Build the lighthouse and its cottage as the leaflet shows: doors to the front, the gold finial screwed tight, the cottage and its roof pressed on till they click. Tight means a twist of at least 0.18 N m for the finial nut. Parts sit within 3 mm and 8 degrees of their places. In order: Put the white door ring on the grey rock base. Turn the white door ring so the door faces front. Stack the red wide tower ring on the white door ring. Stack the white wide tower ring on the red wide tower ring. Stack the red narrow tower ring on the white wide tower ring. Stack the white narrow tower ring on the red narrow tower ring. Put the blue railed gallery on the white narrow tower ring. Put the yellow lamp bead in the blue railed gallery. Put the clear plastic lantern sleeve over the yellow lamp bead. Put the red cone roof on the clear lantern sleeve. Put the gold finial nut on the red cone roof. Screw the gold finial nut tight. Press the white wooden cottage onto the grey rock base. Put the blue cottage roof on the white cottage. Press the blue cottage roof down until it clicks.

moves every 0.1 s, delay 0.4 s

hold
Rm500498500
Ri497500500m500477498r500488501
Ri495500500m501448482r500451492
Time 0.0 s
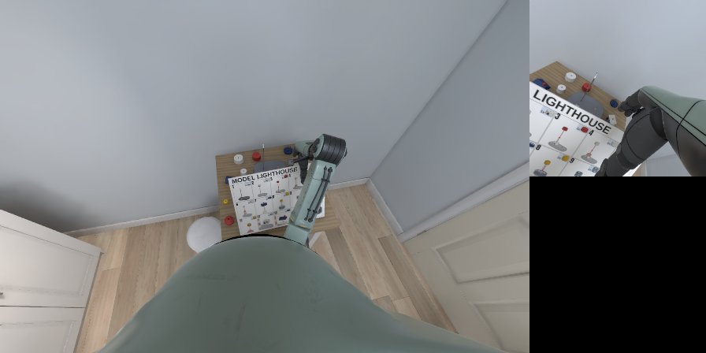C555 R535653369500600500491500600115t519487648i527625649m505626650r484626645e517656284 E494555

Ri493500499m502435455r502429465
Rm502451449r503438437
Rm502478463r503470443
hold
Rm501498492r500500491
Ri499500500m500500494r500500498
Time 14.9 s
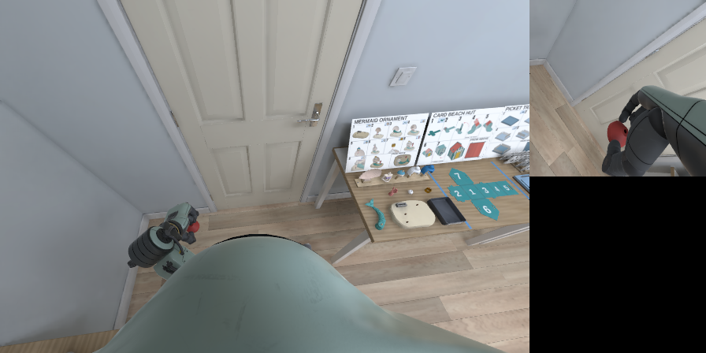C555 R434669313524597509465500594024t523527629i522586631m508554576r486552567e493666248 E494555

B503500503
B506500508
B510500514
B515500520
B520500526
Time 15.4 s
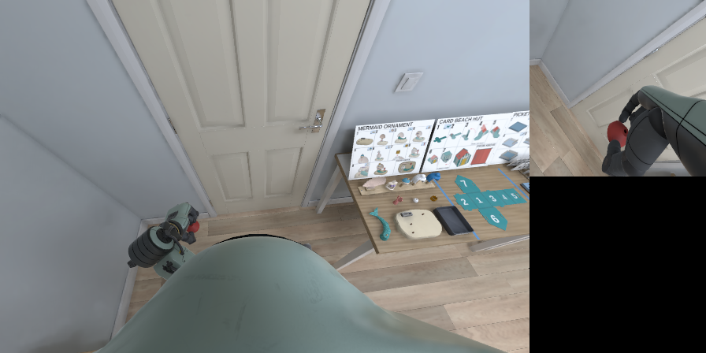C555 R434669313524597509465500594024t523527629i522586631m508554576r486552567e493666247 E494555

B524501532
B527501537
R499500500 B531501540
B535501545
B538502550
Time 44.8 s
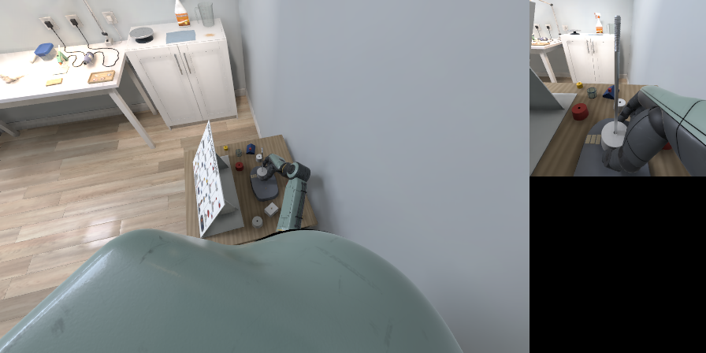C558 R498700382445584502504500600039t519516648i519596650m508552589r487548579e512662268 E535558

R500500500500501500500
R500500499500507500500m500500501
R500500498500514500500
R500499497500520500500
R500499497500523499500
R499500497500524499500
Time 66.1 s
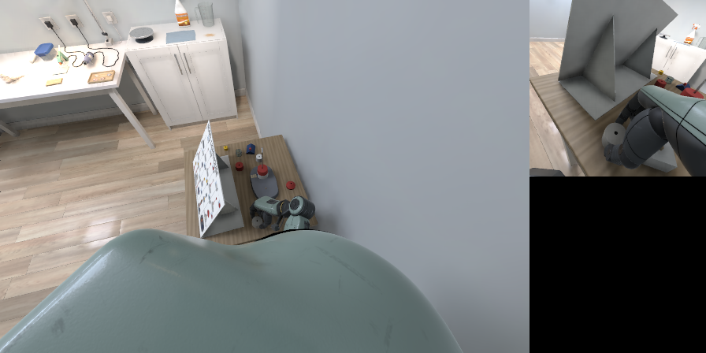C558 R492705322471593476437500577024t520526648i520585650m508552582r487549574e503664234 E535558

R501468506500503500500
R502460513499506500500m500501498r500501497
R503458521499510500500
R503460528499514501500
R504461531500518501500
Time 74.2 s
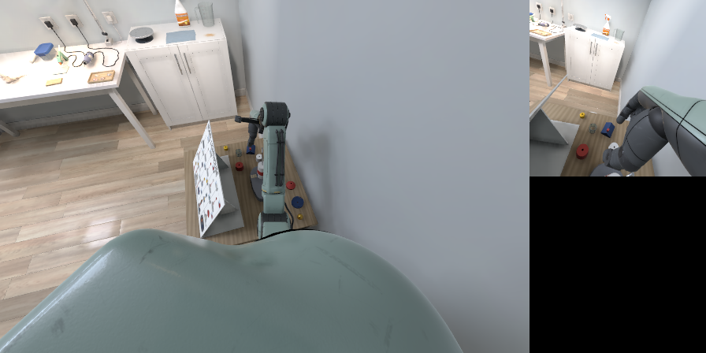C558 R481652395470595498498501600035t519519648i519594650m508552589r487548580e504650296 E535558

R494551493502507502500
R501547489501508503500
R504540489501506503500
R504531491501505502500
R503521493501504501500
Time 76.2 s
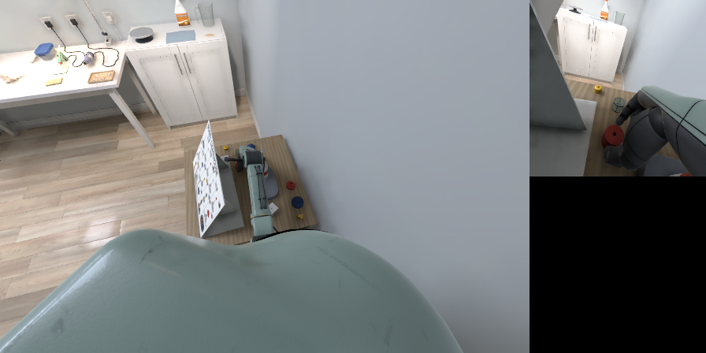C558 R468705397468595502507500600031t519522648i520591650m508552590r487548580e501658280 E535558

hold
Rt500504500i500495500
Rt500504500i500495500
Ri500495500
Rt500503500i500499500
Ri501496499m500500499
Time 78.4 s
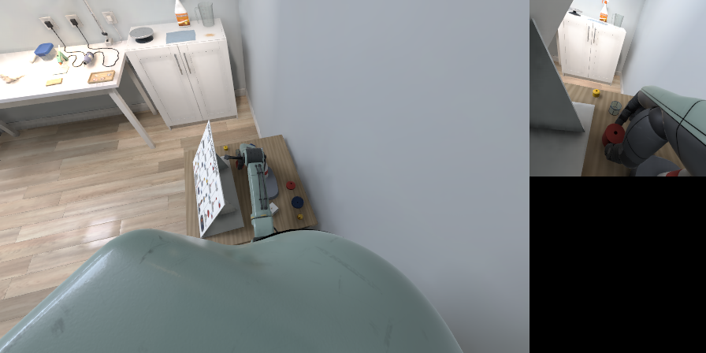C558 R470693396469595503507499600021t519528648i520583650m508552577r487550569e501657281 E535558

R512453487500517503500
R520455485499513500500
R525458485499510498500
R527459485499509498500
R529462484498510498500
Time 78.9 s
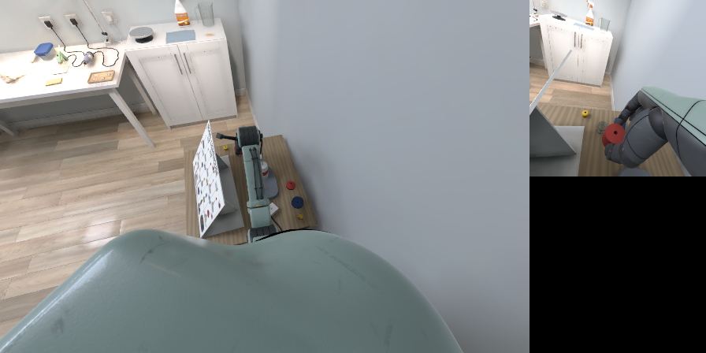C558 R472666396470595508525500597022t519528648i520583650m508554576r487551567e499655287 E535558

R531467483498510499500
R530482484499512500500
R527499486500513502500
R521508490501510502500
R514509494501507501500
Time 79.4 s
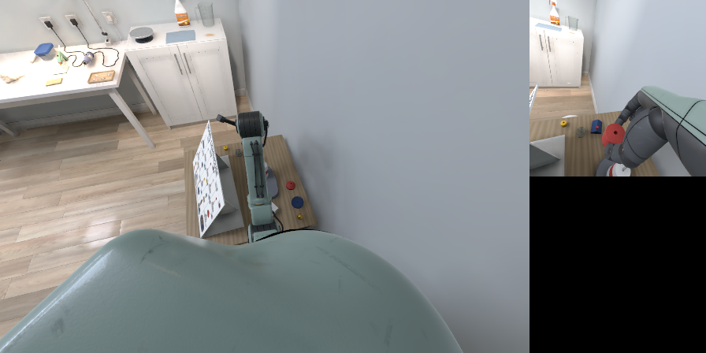C558 R487644387474596514545499589022t519528648i520583650m508554576r487551567e500652292 E535558

R507506497500504500500
hold
hold
hold
R500503500t502513498i501488498
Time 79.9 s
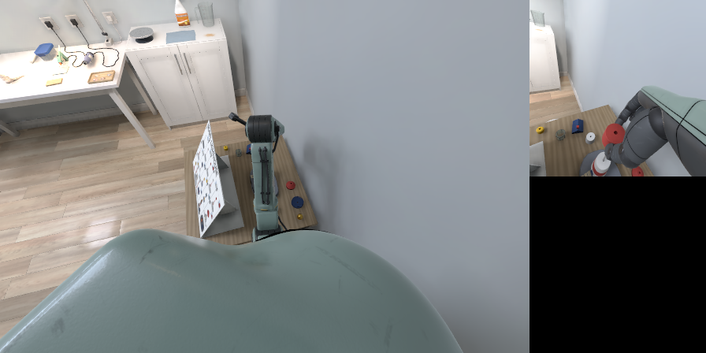C558 R498644382474595520561500580022t519528648i520583650m508554576r487551567e503655286 E535558

R500507500
R500508500
R500508500
R500507500
R500506500
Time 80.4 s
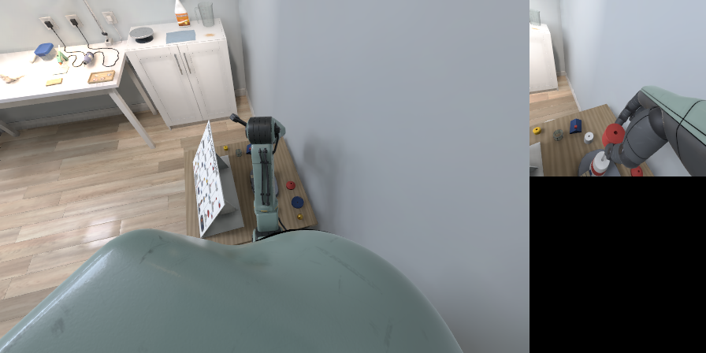C558 R498645382475595520561500579022t519528648i520583650m508554576r487551567e503656285 E535558

R500504499
hold
R500500500
hold
R500502500
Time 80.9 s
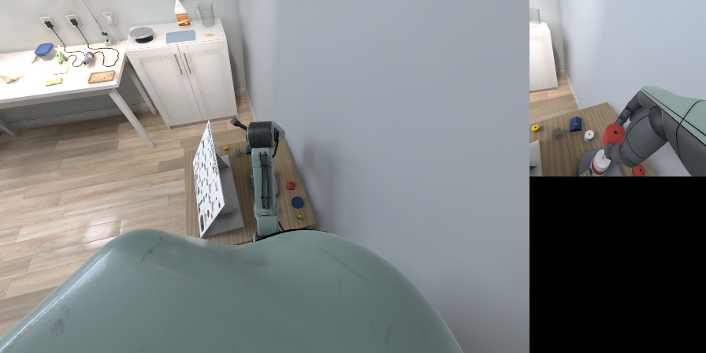C558 R498649382474595520561500579021t520528649i520584650m508554576r487551567e503657283 E535558

R500511500
R500522500
R500534500
R500543500
R500544499
R500539499
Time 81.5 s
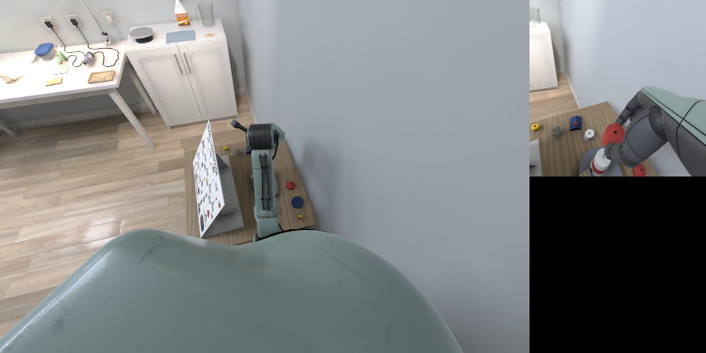C558 R498653382475595520561500579021t520528649i520584650m508554576r487551567e503658279 E535558

R500529500
R501519500
R501510500
R500503500
hold
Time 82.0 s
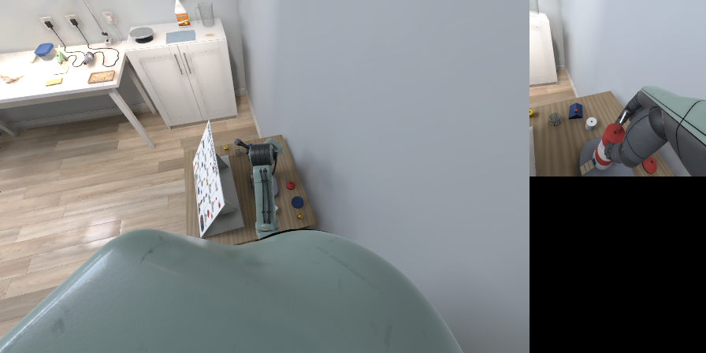C558 R498675382474595519561500580021t520528649i520584650m508554576r487551567e504662268 E535558

hold
Rt500509498i501490498
Rt500503499i500497499
Rt500499500i500501500
hold
Rt500499500i500501500
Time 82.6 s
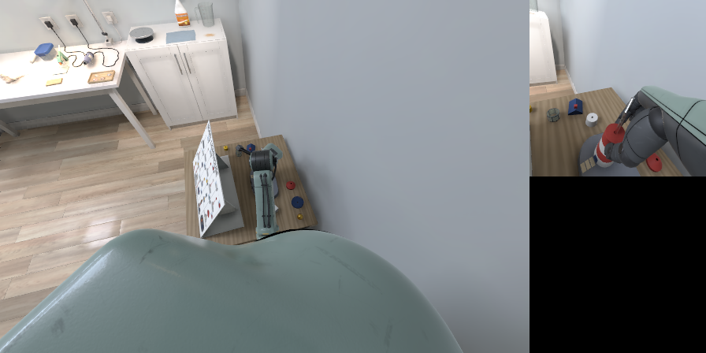C558 R498678382475595520561500579022t520528649i520584650m508554576r487551567e504662266 E535558

Ri500501500
Rt501497500i500503500
Ri500503500
Rt500498500m500500501r500499501
Rm500499507r500498506
Rt499500500m500498509r500497508
Rm500498509r500498509
Rm500500507r500499506
Ri500499500r500500504
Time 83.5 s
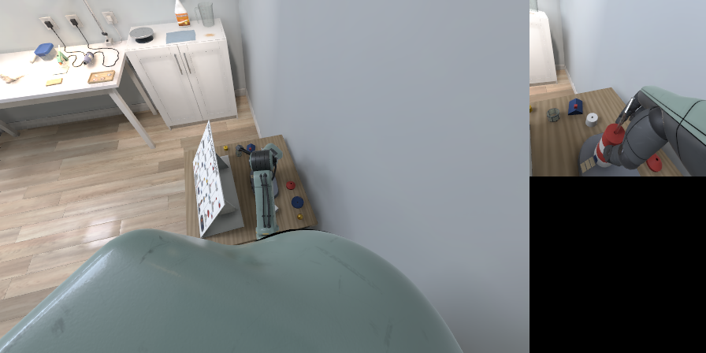C558 R498678382475595520561500579028t520524649i520588650m508554576r487551568e504662266 E535558

Rm499501503
R501499499t500499500i500501500
R509494493t500497500i500503500r500500501
R518487489m500500501
R528482493499501499500t500498500
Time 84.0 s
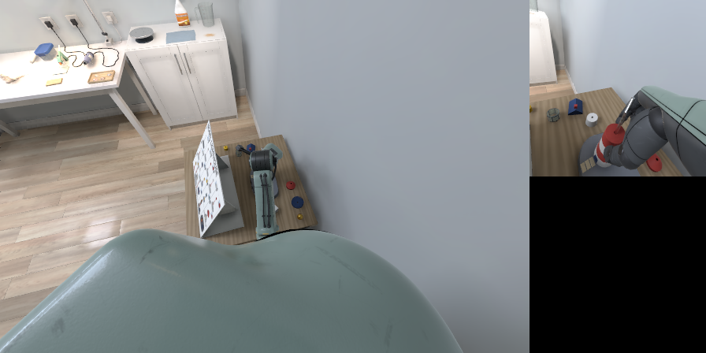C558 R498678382474595520561500579028t520524649i520588650m508552588r487548579e504662266 E535558

R535480503497503497500
R532485523496504496500t500499500i500501500
R524493541495506494500
R508502548495511494500
R494509548496515495500
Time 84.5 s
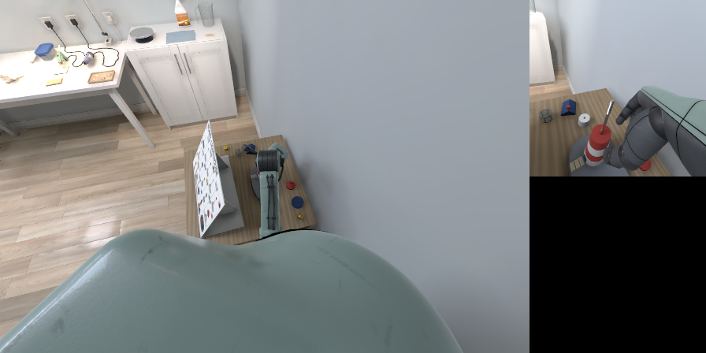C558 R508672379476595519562500579032t519521649i520591650m508552590r487548580e507662269 E535558

R482514542497516496500
R475516536498515497500
R468522528499512498500
R462528519501509499500
R465530508502509500500
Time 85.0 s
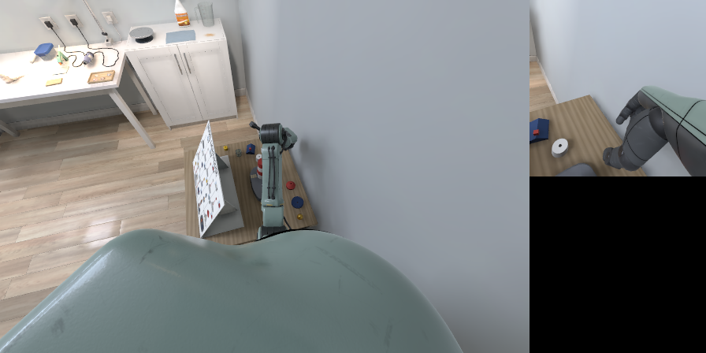C558 R515672401487598514576501565033t519520649i520592650m508552590r487548580e504651293 E535558

R474530496501513500500
R484526490501513500500
R490519491501510500500
R494511494500506500500
R498504498
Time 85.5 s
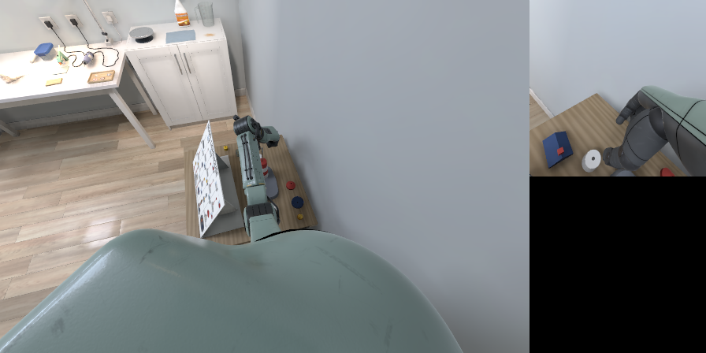C558 R498686411492599515588500547033t519520649i520592650m508552590r487548580e494645302 E535558

hold
hold
R500501500t500501500i500499500
R500508501t500502500i500498500
R499515502t500506499i500494499m500500498r500500499
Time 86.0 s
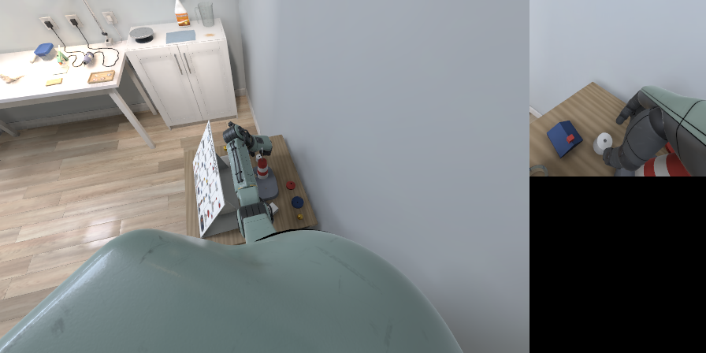C558 R494694408494598517594500535033t519520649i520592650m508552590r487548580e492645301 E535558

R499518503t500501500i500499500m500501500r500501500
R499519503t500505499i500494499m500500499r500500499
R499517502t500499500i499501500m500500501r500500501
R499513502
R499507501
Ri500501500
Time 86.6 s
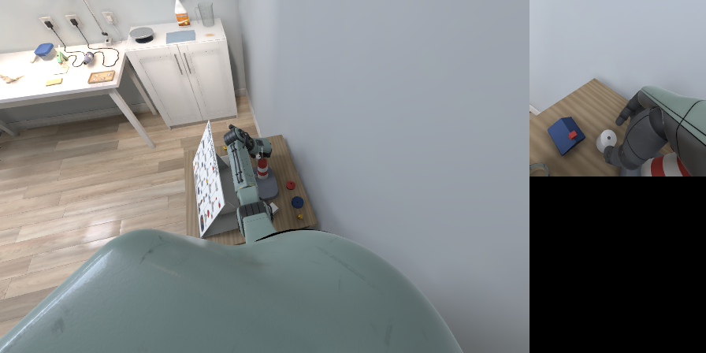C558 R494700409494598516594500535028t519524648i520589650m508553589r487549579e491645302 E535558

R500500500
Rt500501500i500499500
Rt500504500i500496500
hold
Ri500496500
Rt500503500i500496500
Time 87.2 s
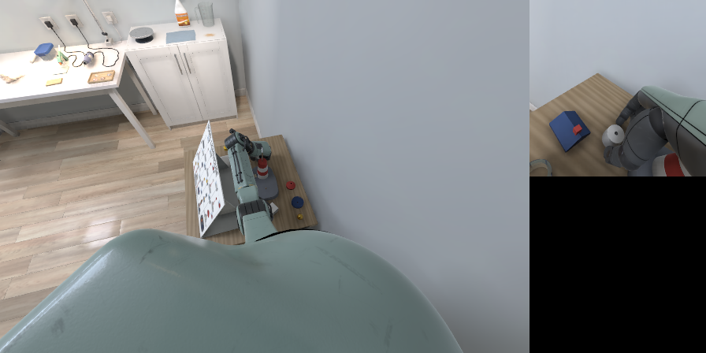C558 R493705410494598516594500535028t519524648i520589650m508552589r487548580e491644303 E535558

Ri500496500
Rt500503500i500496500
Rt500503500i500496500
Rt500499500i500499500
Rt500503500i500495499m500500499r500500499
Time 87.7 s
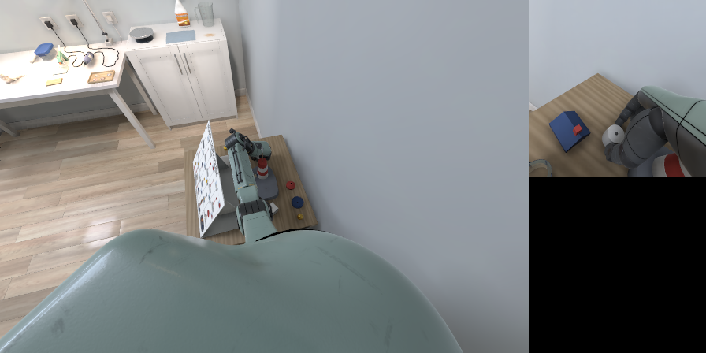C558 R493705410494598516594500535021t520528648i520584650m508552589r487548580e491644303 E535558

Rt500508499i501491498m500500496r500500496
Rt501512497i502488497
Rm500500496r500500496
Rt501513497i502488497m500500496r500500497
Rm500500496r500500497
Rm500500496r500500497
Rm500500496r500501497
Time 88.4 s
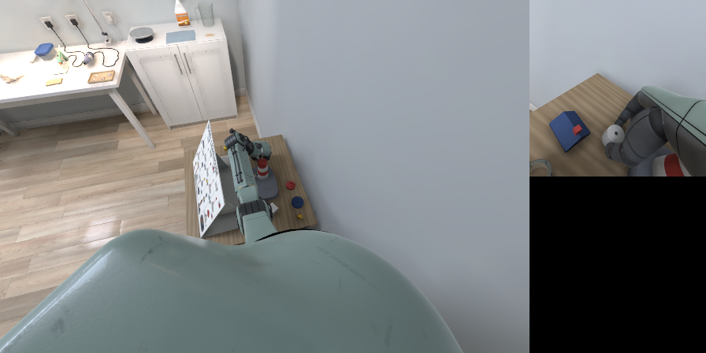C558 R493705410494598516594500535018t520530648i520581650m508552585r487548576e491644303 E535558

R500498500
R501489498m500500497r500501497
R502479497500499500500
R507468500499495500500m500501498r500501497
R512460503498491499500
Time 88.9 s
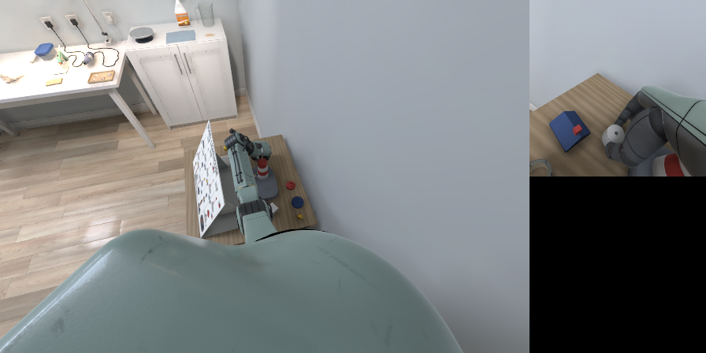C558 R493705410494598516594500535018t520530648i521581650m508552579r487549572e491644303 E535558

R516457506498486499500
R516457507497481499500m500501499r500501499
R511455499499481499500
R504454489501483501500
R499455481501483501500
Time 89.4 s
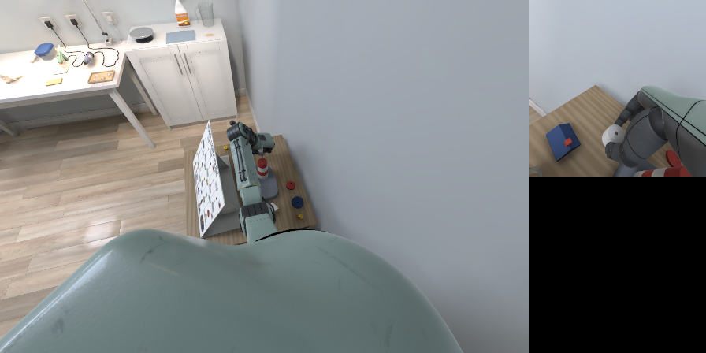C558 R498687411493599514588500547018t520530648i520581650m508553577r487550568e494646301 E535558

R497455479501481501500
R496456479500480501500
R496457479499480501500
R497461477499479501500
R497467474500479501500
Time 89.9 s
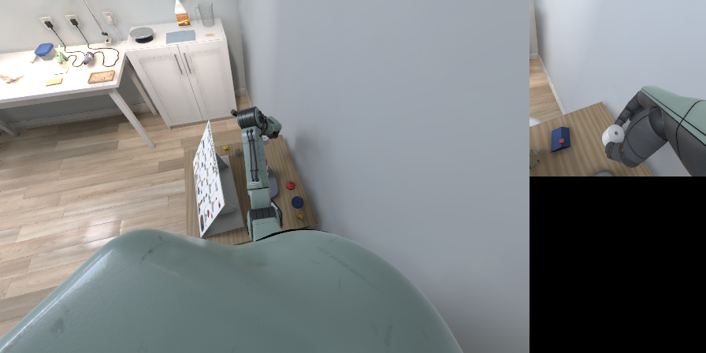C558 R500661404488599511566499575018t520530648i520581650m508554576r487551568e500648298 E535558

R498481471499483501500
R498495471499487501500
R499504476499492501500
R500506483499496501500
R500505492499498501500
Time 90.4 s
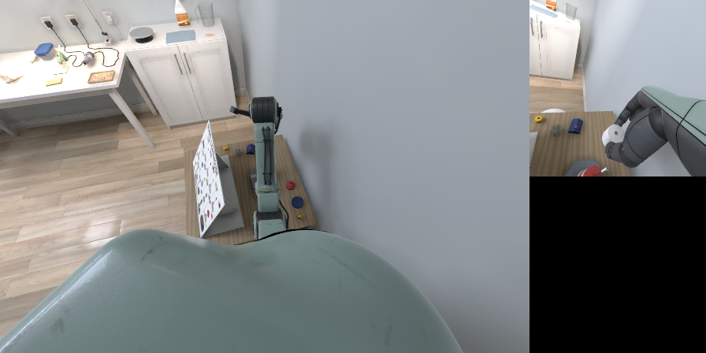C558 R498642390485599507533499594018t520530648i520581650m508554576r487551567e504649297 E535558

R500502498
hold
R500500500499500500500
R500500500
hold
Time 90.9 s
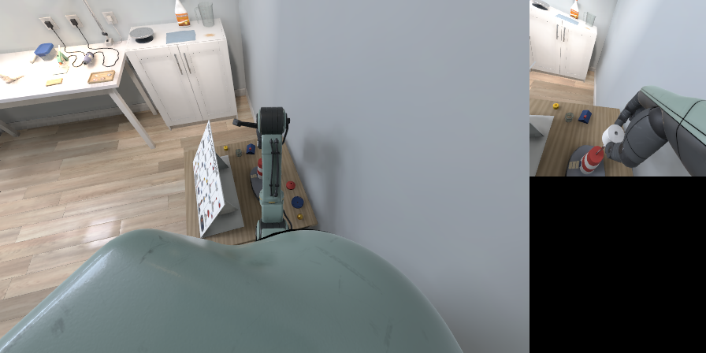C558 R498644382483598505525499597018t520530648i520581650m508554576r487551567e506652292 E535558

R500504500
R500508500t502512498
R500508500
R500507500
R500507500
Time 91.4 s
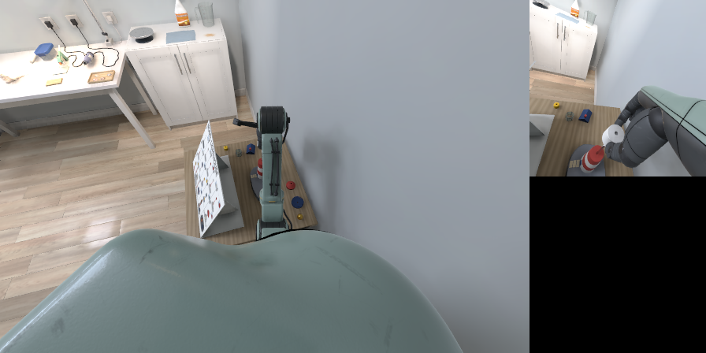C558 R498645382483599504525500597018t520530648i520581650m508554576r487551567e506652292 E535558

R500506500
R500504499
hold
hold
hold
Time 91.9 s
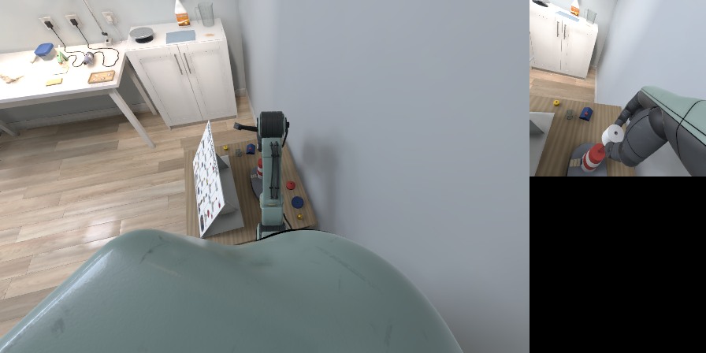C558 R498649382483598504525500597018t520530648i520581650m508554576r487551567e506654289 E535558

R500508500
R500518500
R500527500
R501533500
R501533500
R500529500
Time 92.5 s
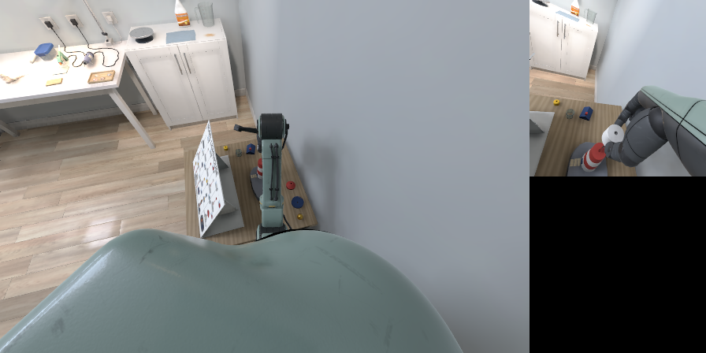C558 R498652382483599504525500597018t520530648i520581650m508554576r487551567e506655286 E535558

R500522500
R500514500
R500507499
hold
hold
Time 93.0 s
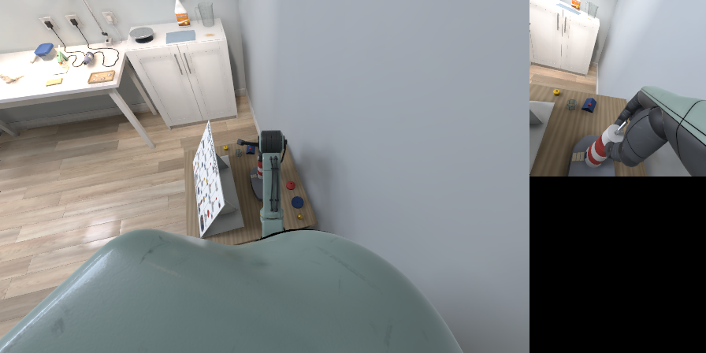C558 R498669382483599503525501597018t521530648i520581650m508554576r487551567e506659277 E535558

R500500500t500509498i501491498
Rt500503499i500497499
Rt500499500i500501500
hold
Rt500499500i500501500
Rt500499500
Rt500498500i500502500
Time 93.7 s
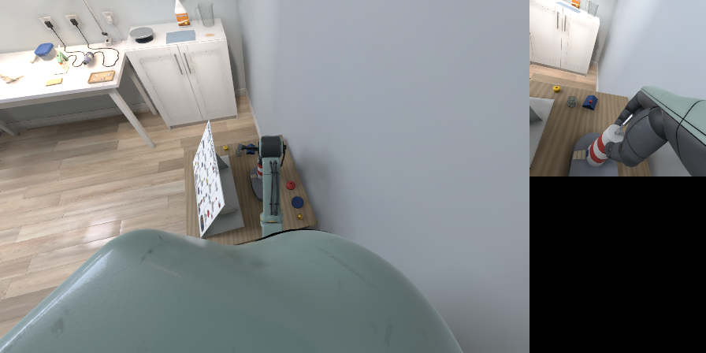C558 R498671382483598504525500597021t520529648i520582650m508554576r487551567e506659276 E535558

hold
Ri500501500
Ri500501500m500499506r500498505
Rm500499507r500497508
Rt499500500m500500507r500498509
Ri499501500m500500507r500499507
R502499500t499498500i499503500m500500503
R510494498t500497500m500500503r500500503
R519488495i500503500m500500503
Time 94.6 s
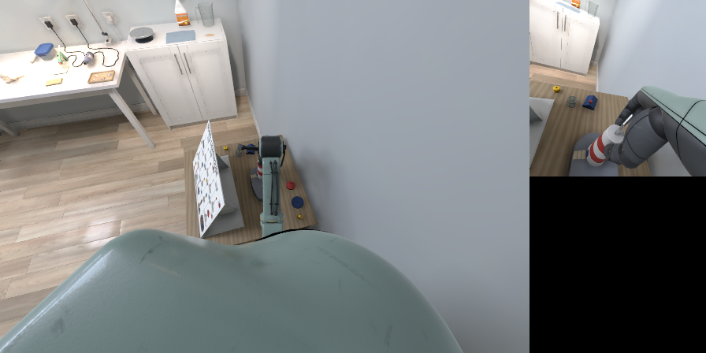C558 R498671382483598504525500597024t520527649i520585650m508553582r487548575e506659276 E535558

R529485490500503500500m500499504
R536487485501508501500t500498500m500500502
R536496480501517502500t500495500i500504500m500500501
R533507476501525503500t500492500i500507500
R527514474501528503500t500489500i500510500
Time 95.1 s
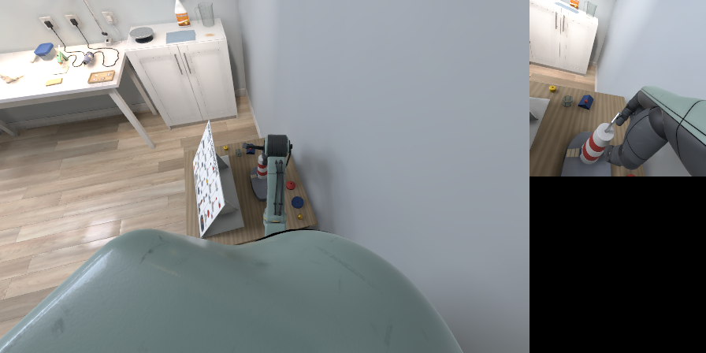C558 R506667380483598505527500596028t520524648i520589650m508553588r487548580e508659276 E535558

R521517474502529502500t500491500i500509500
R518520474502530502500t500494500
R516522474502530502500
R514522474503529501500
R512522474503529501500
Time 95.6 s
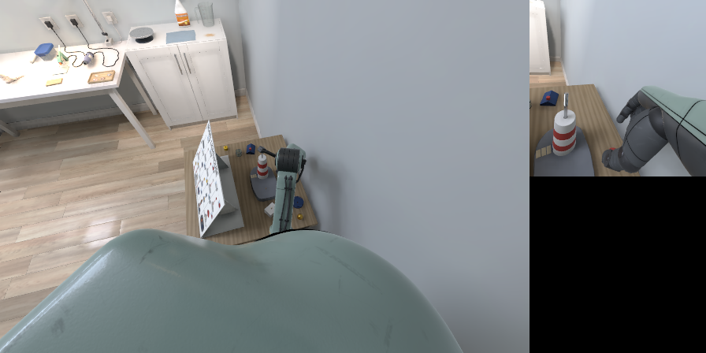C558 R523670367482597516566500575043t519513649i520599650m508553589r487549580e508663261 E535558

R511523475503530501500
R510524476503530501500
R509524476504529500500
R509523477504528500500
R508520479503525500500
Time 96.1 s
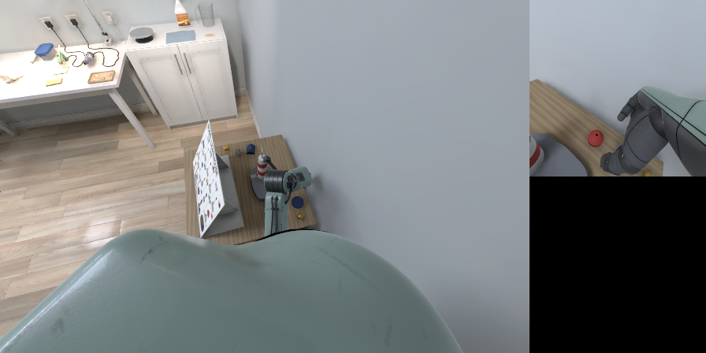C558 R531682354491595530596500527047t519511649i520601650m508553589r487549580e506665246 E535558

R506516483502521499500
R504512488501516499500
R503508492501511500500
R502504496
R501501498500501500500
